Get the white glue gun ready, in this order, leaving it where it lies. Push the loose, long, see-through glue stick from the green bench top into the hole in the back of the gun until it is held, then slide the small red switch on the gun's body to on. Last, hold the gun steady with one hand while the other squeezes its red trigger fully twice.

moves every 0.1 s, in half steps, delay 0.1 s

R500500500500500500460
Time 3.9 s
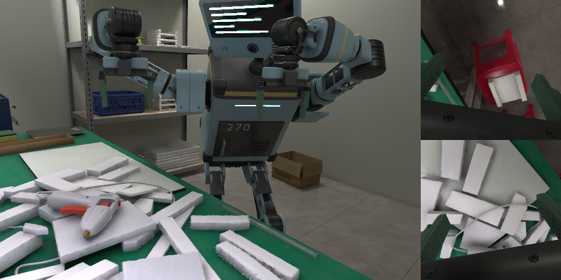C514 R445528456500600500599500513110e408490522 L549532449500600500599500513110e618492481

R501512502495498494460 L501500502497500504500
R504530503485494487460 L501500506495500509500
R506542504478492482460 L500498509493500512500
R508544503476490478473 L500498509493500512500
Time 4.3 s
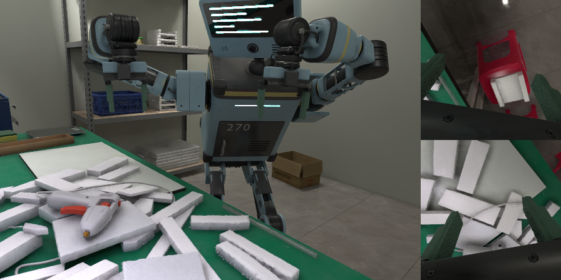C514 R445534456509599490598493517063e402503524 L549532450494600497599506513110e622493482

R515546499476490478500 L502500508494500514500
R522544494477490480500 L499500507494500514500
R524542490478490482500e508654476 L501498506493498512500
R532548484478486482500 L502498508493500512500
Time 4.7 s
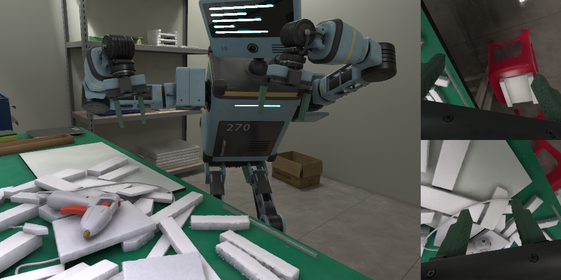C514 R448542455523594476595483525050e399530521 L549532452485599492598516512110e628494482

R543552475478484482500 L501498511494500514500
R558542459483486488500e516552483 L503498510494500514500
R567532450489486496500e510504466 L502498508493500512500
R563520452494488501500e510482455 L501500506494500510500
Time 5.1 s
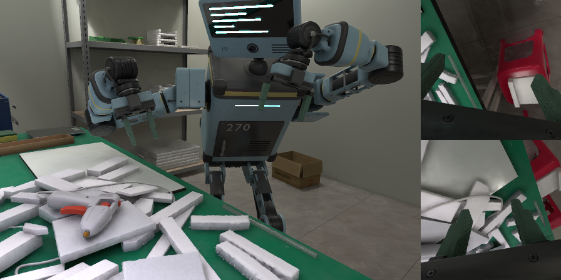C514 R459552448536587466590478538050e403551518 L549531454476596487596526511110e634496484

R551512458499492503500e518496445 L501500506495500509500
R543506461500494504500e530512434 L500498504495500509500
R545506460501494506500 L501500506495500509500
R558508450502494508500 L502498508494498512500
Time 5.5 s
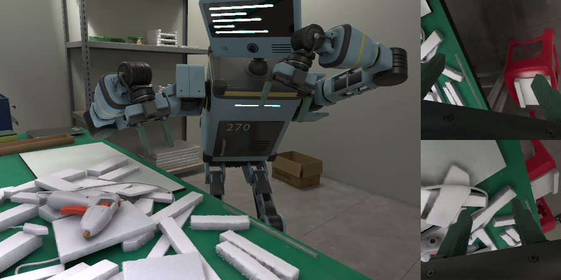C514 R470555439536588468588481544050e407551506 L549531455469593483594533510110e639497485

R574510437503492510500e568514403 L502498508493498512500
R583510433501490511500e568494407 L502498508494500514500
R580510432501490511500e567484419 L501498511492500515500e529508515
R577510434501490511500e573490427 L501496511492500515500
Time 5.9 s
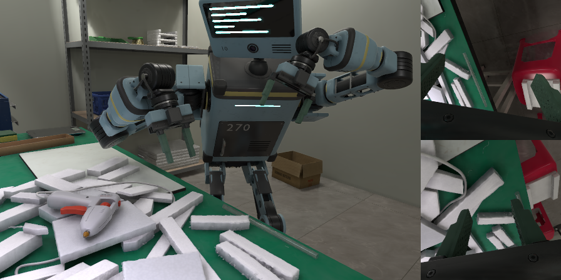C514 R486557426531591472586486550050e421553486 L549531457460589478590543509110e644499487

R579512433501490511500e582494431 L501496511492500515500
R578514431501490511500e587490436 L502498508494500514500
R580512430502490508500 L503498510494500514500
R578512431502490508500 L503496510491500513500
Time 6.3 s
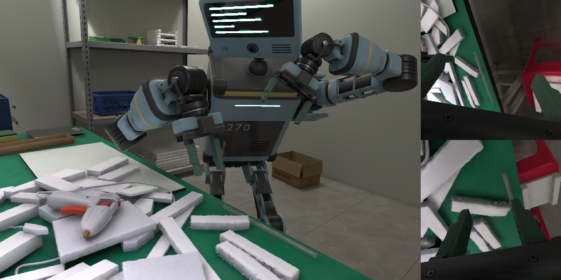C514 R505560409526594476582492557050e444549467 L550530459449582472584554506110e652502491

R578512431501490511500 L503496510491500513500
R578512431501490511500 L501496511492500515500
R578514431500490509500 L501496511492500515500
R573518436500492509500 L503496510492500515500
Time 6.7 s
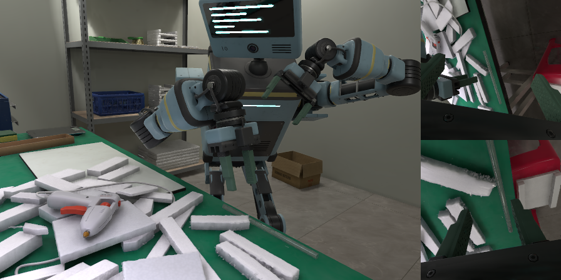C514 R520562396520596479578497562050e460544460 L550529461442575468578562502110e656505493

R569522440501494506500 L503498510494500514500
R555528453500496504500 L502498508494500514500
R538534473 L502496508493500512500
R518524487
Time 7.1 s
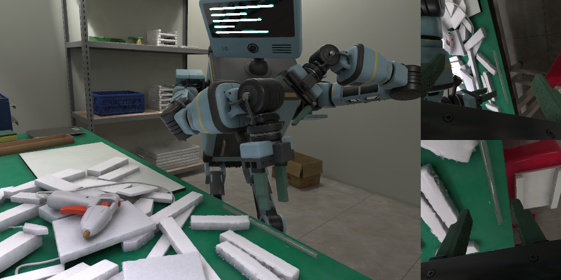C514 R534567385516597481575500566050e482537456 L551529463434566464571570499110e661509496

R505512496 L499498503499500503500
hold
hold
R497516504500502500482
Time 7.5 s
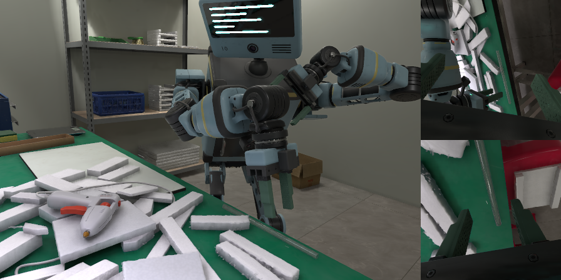C514 R536569384517597480575500566050e485537457 L551528464433564463570572498110e663510497

R497532508
R495544509500504500500
R497546508
R498540505502502499500
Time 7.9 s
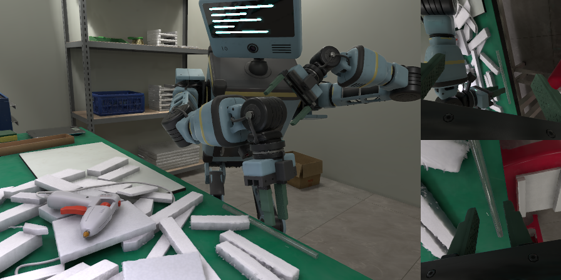C514 R535576386516597480577501564032e483541457 L550528464433564463570572498110e663510497

R498528501
R500522500
R500518500
hold
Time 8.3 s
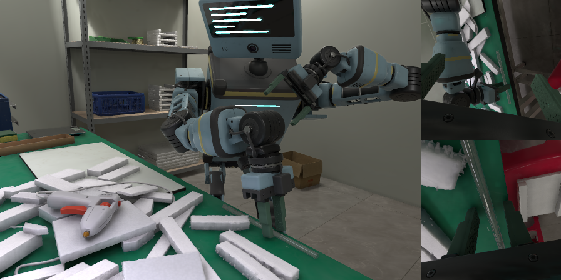C514 R535583386516597481577500564032e482546458 L550528464433564463570572498110e663510497

hold
R500504500500500500468
R499502498
hold
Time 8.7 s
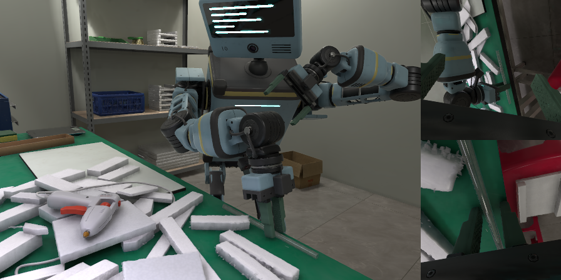C514 R535583386517597481577499564017e482546458 L551528464433564463570572498110e663510497

R496498497
R498480501
R496458502e492476497
R493434503e490464494
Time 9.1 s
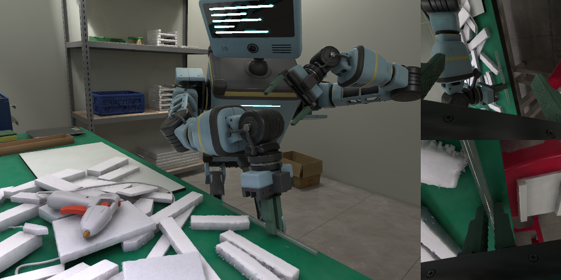C514 R534580386517597480577500564009e482545458 L550528464433564463570572498110e663510497

R486422509500502500500e487464495
R471426518500508500500e470474497
R454438529500514500500
R435462545500518500500
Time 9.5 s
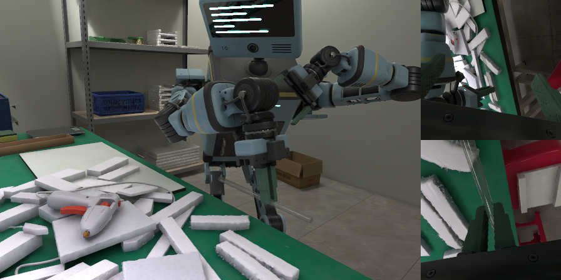C514 R530564389516597479580500560009e478538457 L551528464433564463570572498110e663510497

R421482554502524499500 L496502497
R412494558502526499500e398512523 L476512487499504503500
R413498560502526499500e390490529 L452522474501506506500e466510467
R413500560503526501500e391480537 L433532462502510508500e451518455
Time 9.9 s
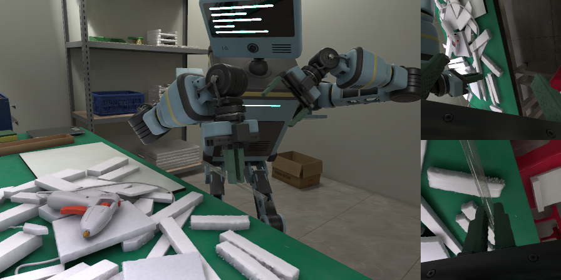C514 R513560401512596476589500545009e459541460 L547530462431563464569573497110e661511495

R413500560503526501500e402480541 L423536455502512508500
R413500560502528499500 L419540452502512508500
R413500560502528499500 L417538453502512508500
R413498560502526499500 L417538453503512510500
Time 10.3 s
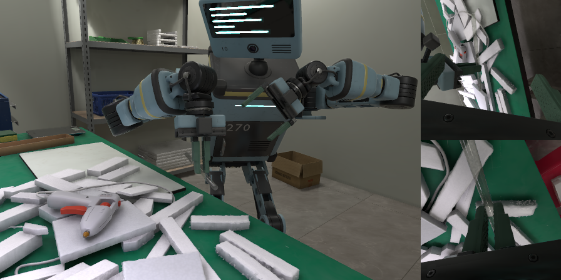C514 R494559414507596474596500526009e437538469 L530538452425560471564577492110e649516485

R411500559502526499500 L417540451501512511500e429540463
R409510551502524499500 L417540451500512509500
R406518541502520499500 L417538453502512508500
R408530525502514499500 L419540452503512510500
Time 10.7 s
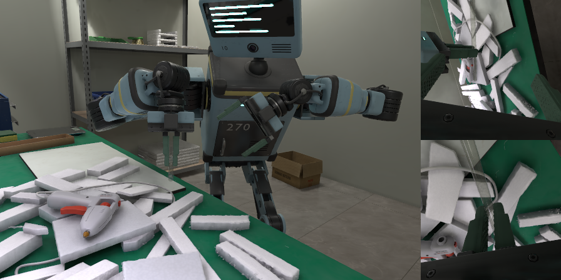C514 R475560425502596474600500508009e421539482 L512547442419555479558581487110e633525476

R415538512500510500500 L418540451501512511500
R432536502 L418540451501512511500
R452528497 L420538454502512508500
R476516496 L431532458502510508500
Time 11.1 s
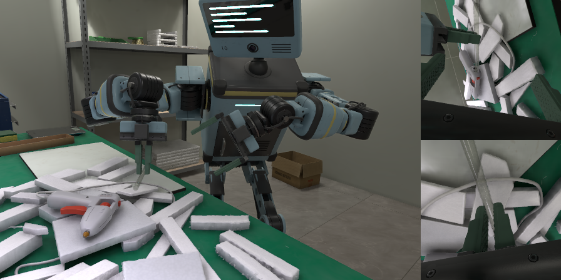C514 R458568428501596474600500502009e410538496 L494555432414549488550585483110e614537473

L444526467501508506500
L469516482500504504500
L490504494
L501498497
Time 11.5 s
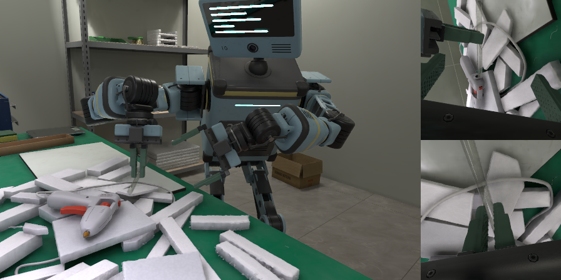C514 R456569427501596474600500502009e409538498 L484560427411546493546587482110e597544474

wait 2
R500500500 L500500500
R493502499
R481504498
R470506497
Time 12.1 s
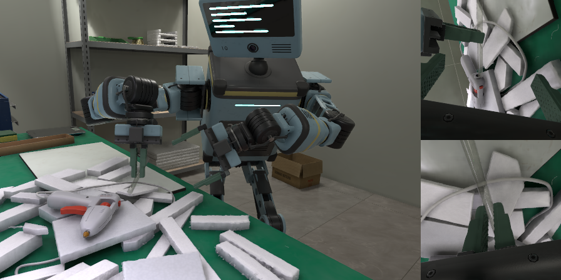C514 R455569427501596474600500502009e408538498 L484560426411546493546587482110e597544474

R464508495
R470506492
R482502486
R492502488
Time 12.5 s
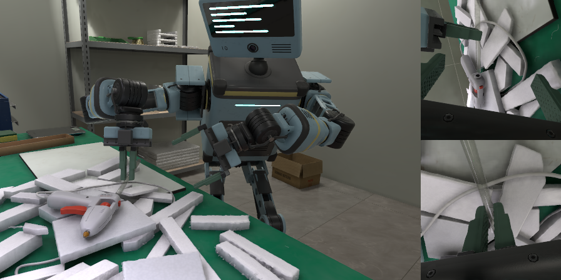C514 R449570426501596474600500502009e407538502 L484560426411546493546587482110e597544474

R497500493
R499500498 L500500500
hold
hold
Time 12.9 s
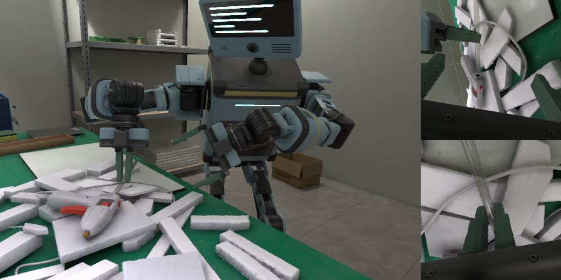C514 R448571424501596474600500502009e407538501 L484560426411546493546587482110e597544474

R500500496
R501498488
R502498486
R500500487
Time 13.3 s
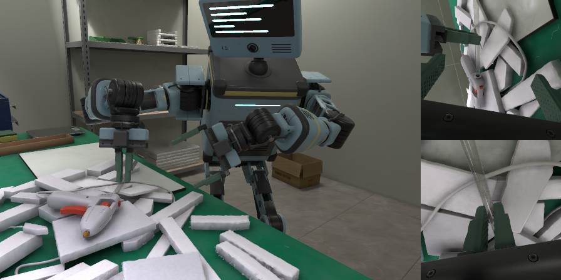C514 R448571423501597474600500502009e408538500 L484560426411546493546587482110e597544474

R500500487e506496488
R501500484
R500500478
R499500471
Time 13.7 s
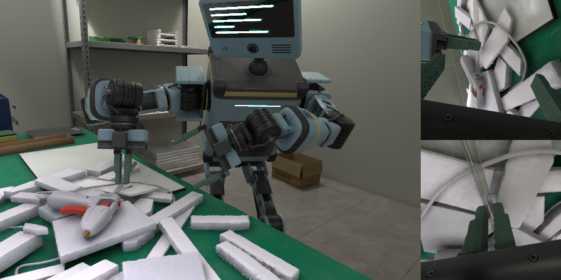C514 R448571419501596474600500502009e409538497 L484560426411546493546587482110e597545474

R500500469
R503500470500502500500 L501500502500500500460
R513498476501508502500 L499502516499492503460e522490496
R521498483500514500500 L497504530495482504460
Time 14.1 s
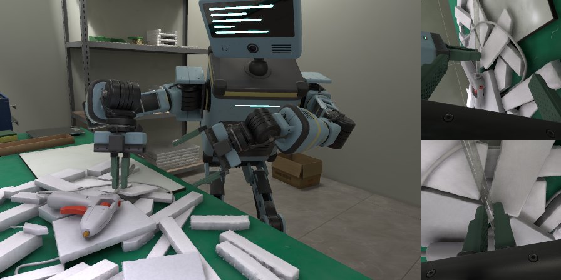C514 R448571413501597474600500501009e412540492 L484560427411545492546587482096e597545474

R523498487498514501500 L498504537495480507460
R519500489498512501500 L498502537495482507460e532486498
R517500489500512500500 L497504535496484506472e522500500
R516500488499512498500 L495506536496484506500e511526504
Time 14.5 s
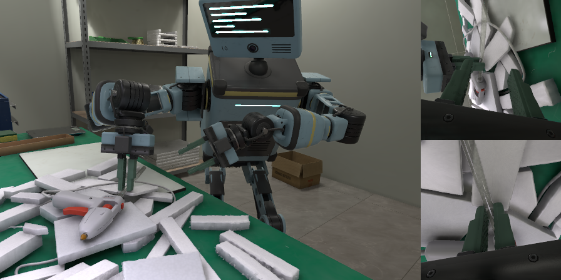C514 R453570410497597474600500490009e416541487 L484561435411541478545588484038e605541473

R518500487499512498500 L488510535496482506500e497560512
R518500487500514500500 L486510531495480507500e484588523
R519500484500516500500 L475516517495482507500
R521500483500516500500 L455528495497488504500
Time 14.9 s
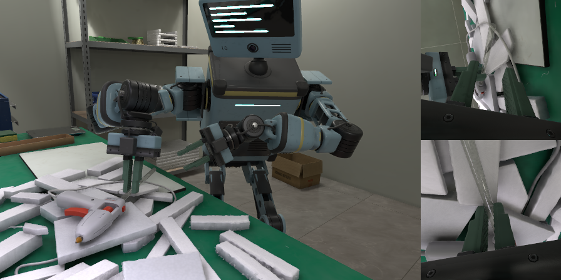C514 R457571407495597475598500480009e420541483 L481563442413536465542590487032e605552475

R515500486500512500500 L445532482498494501500
R510500493 L454528482
L466520485
R500498500500500500500 L471514485
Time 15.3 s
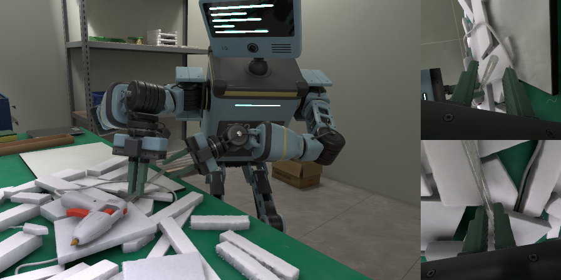C514 R460571405493597475596500473009e424542480 L471569439414534461541590488032e594559479

L477510489
hold
R500500500
hold
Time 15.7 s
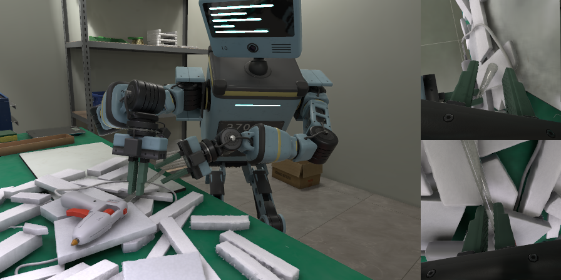C514 R459570405493597475596500473009e424541480 L467570437414534461541590488032e589559479

hold
L498500501501500502468
L494500501
L496500500500500500500
R500500500500502500523 L498500501
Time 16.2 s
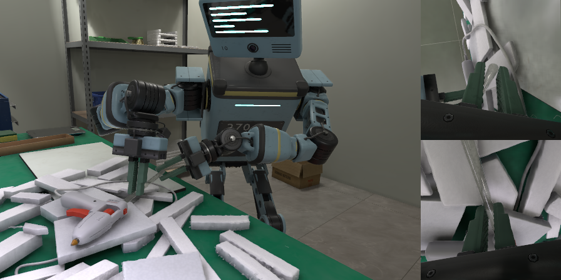C514 R459570405493597475596500473009e424542480 L466570437414534462541591488011e589559480

hold
hold
R500500500500500500500
R500498500500500500513
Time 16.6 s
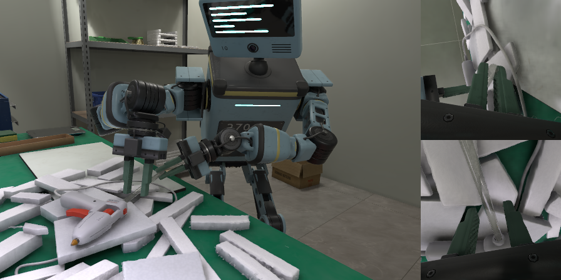C514 R459570405493597475596500472032e424542480 L466570438414534461541590488009e588559480

R499482498
R497464490498500501527
R491458467494498501500
R482462440490498503500
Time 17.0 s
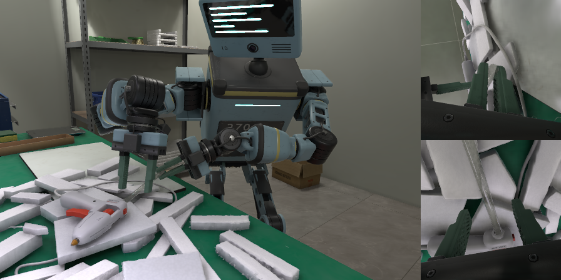C514 R459567404493596475596500472059e425540479 L466570438414534461541590488009e588559480

R477478420487498504500
R477496416485498505500
R479502428487498504500
R483502446488498503500
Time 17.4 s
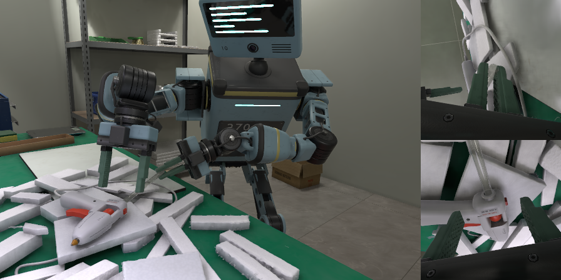C514 R455562389491594467597500474072e431537473 L466570438414534461541590488009e588559480

R490500469
hold
R499500498498500501500
R500502500
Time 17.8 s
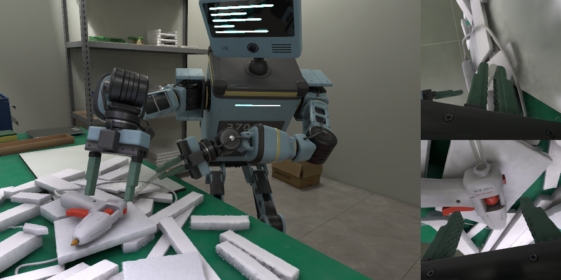C514 R452562381490592462597500475072e434537471 L466570438414534461541590488009e588559480

R501502497500500500490
R496504482
R490508465
R485518454
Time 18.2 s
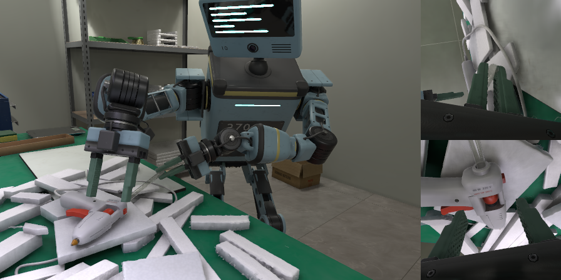C514 R452562380490592462597500475062e435537470 L466570438414534461541590488009e588559480

R486526453
R491534469
R496536487498500501460e505506496
R496524497498502501460
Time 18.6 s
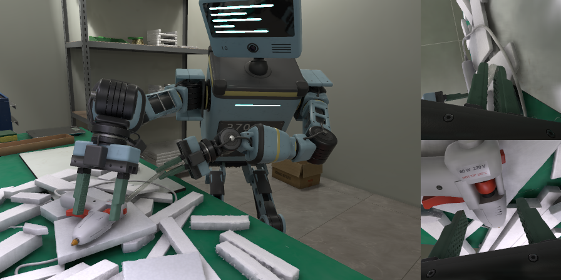C514 R449568371490592462597500475062e443536466 L466570438414534462541590488009e588559480

R496506500498504501460
R498500501500502500490
R498500501500502500490 L499500498e501492497
R499500503500502500490 L497500490
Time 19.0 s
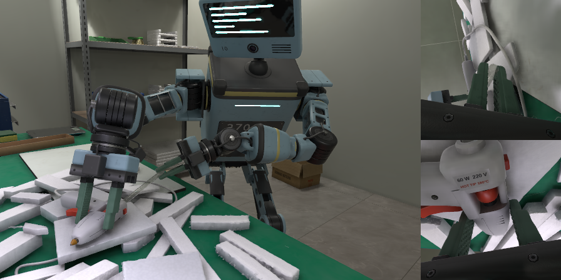C514 R449571371489592461596500473046e442537466 L466570438414534462541590488009e588559479

R502500504 L495500480
R503500505 L494500474
R503502505 L494500474
R503502507 L493500472
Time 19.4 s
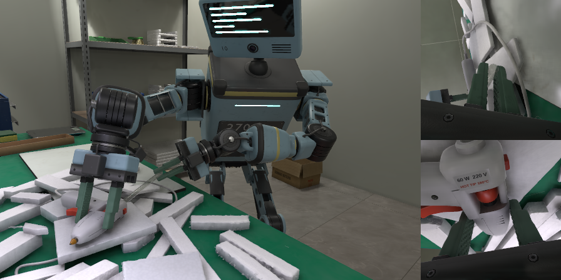C514 R448571371489591461596500472045e441537466 L465570435414534462541591488009e587556479

R503502507 L491500473
R503500507 L495500480
hold
hold
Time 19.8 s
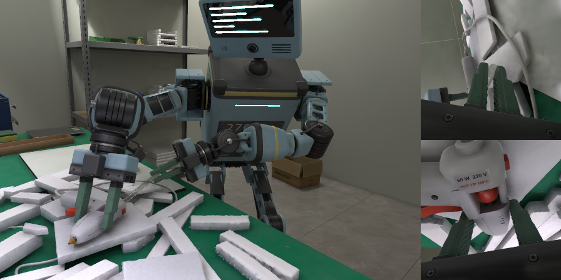C514 R448571371489591460596500472045e441537467 L464570432414534462541591488009e585554478

hold
R506502504 L502500490
R504502500504500498518 L504500494
R504500498 L503500496
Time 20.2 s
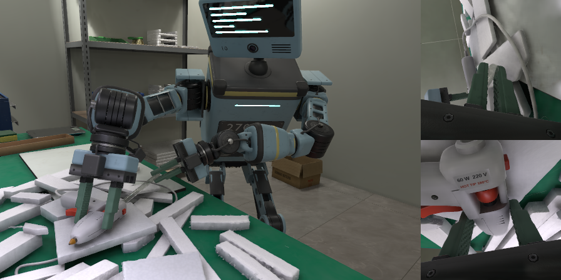C514 R448571371489591461596500472045e441537466 L464570431414534462541591488009e585554478

hold
L498498501
R500498500501498502500
R501494502503498512500
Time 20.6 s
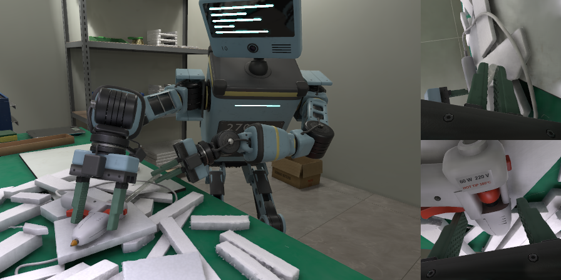C514 R449571371489592462596500472063e442537466 L464570431414534461541590489009e585554478

R503490501504496522500
R505488502505494529500 L502500504
R504484503509494531500 L501500506
R504484503509494531500
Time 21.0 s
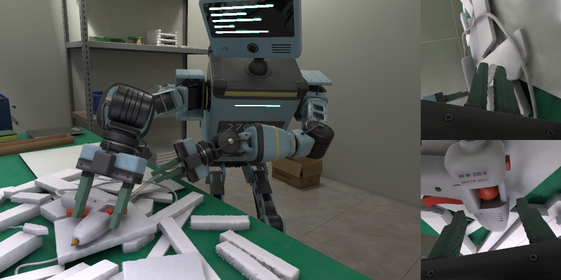C514 R449568371473590465595520477063e446534463 L465570432414534461541590488009e585555479

R505484506506494530500
R506488517506496526500
R509492527505498520500
R508498536503498512500
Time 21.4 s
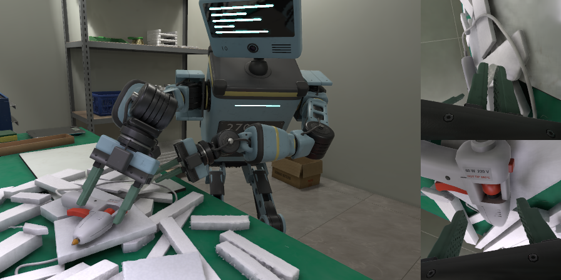C514 R450566374458585468591538481063e449533463 L465570432414534461541590488009e585555479

R507502537
R502502523
R502502508
R503502501
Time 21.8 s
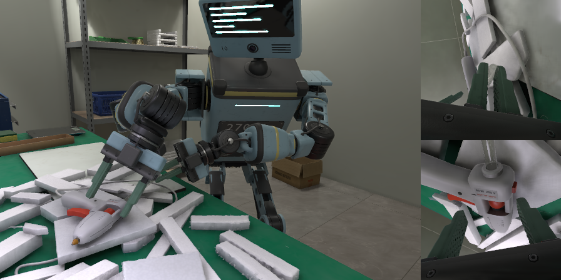C514 R452566380455584468589541482063e444535465 L465570432414534461541590488009e585555479

hold
hold
R498502510
R497502517
R497502517 L499500498
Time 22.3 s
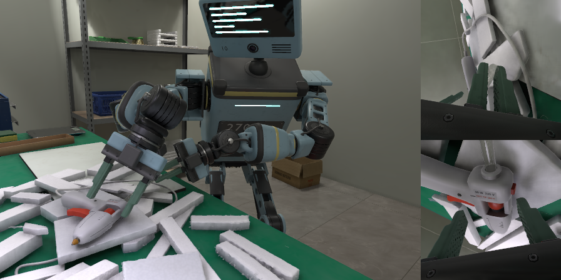C514 R452566380455584468590541482063e443535465 L465570432414534461541590488009e585555479

R501502511 L500500496
R503502512 L498500492
R504502513 L497500490
R502500514e489494505 L497500490
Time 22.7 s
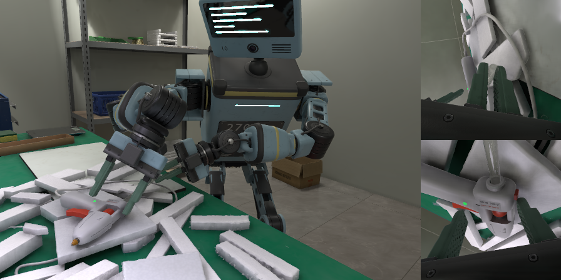C514 R452566383455583468589541482063e440536467 L464570431414534461541590488009e585554479

R505500515 L500500487
hold
hold
hold
